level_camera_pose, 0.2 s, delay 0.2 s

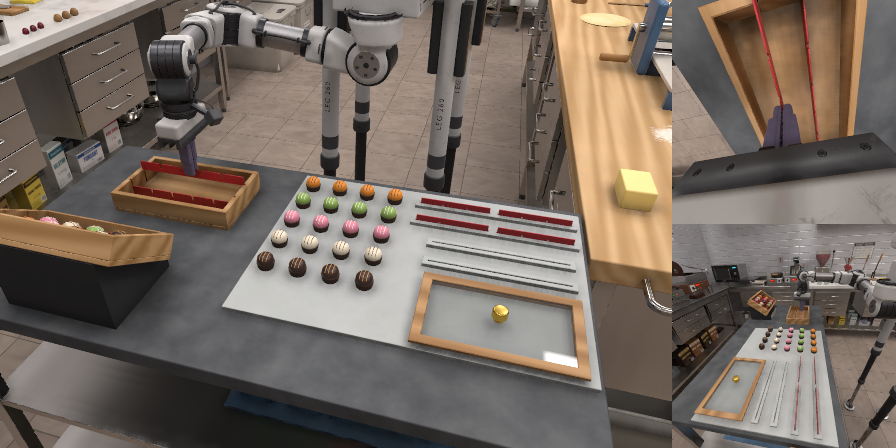R -296 539 934, 0 100 1, -28 1 -96, 1. Base. Camera 603, 0 59 81, 100 0 0
R426635484500600501472501404001 B500500500

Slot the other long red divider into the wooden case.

R426637484500600501472501404000
